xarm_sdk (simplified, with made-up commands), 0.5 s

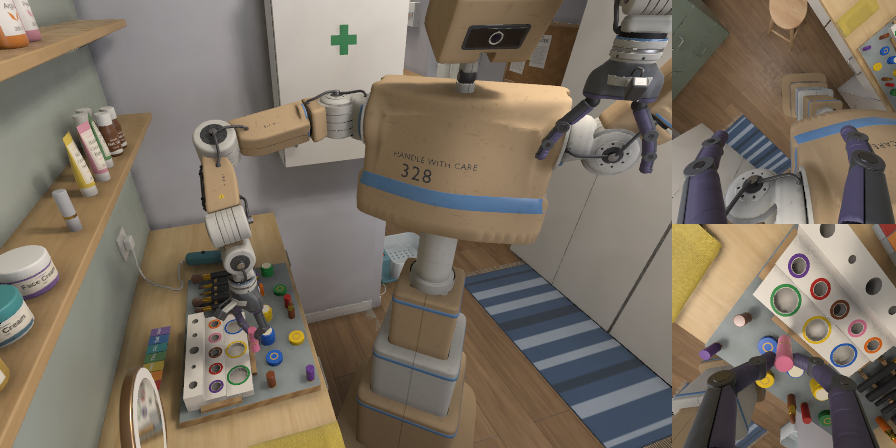R 363 -370 922, 0 0 -100, -20 -98 0, 15, tips 0 -16 146, 0 16 146. L 169 227 1387, 0 0 -100, 0 -100 0, 126, tips 0 75 146, 0 -74 147. Base. Camera 844 52 1620, -78 -32 -54, -38 93 -1
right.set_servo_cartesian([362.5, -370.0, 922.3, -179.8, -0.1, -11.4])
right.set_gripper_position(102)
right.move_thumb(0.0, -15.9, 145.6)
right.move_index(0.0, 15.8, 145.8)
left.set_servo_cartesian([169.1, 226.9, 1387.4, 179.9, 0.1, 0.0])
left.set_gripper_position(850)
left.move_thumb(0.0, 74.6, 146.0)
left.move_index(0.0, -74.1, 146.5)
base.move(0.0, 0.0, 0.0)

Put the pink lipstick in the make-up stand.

right.set_servo_cartesian([358.6, -489.8, 919.8, -179.9, -0.1, -23.2])
right.set_gripper_position(4)
right.move_thumb(0.0, -5.5, 141.7)
right.move_index(0.0, 1.3, 140.1)
left.set_servo_cartesian([169.2, 226.2, 1387.4, 179.9, 0.2, 0.0])
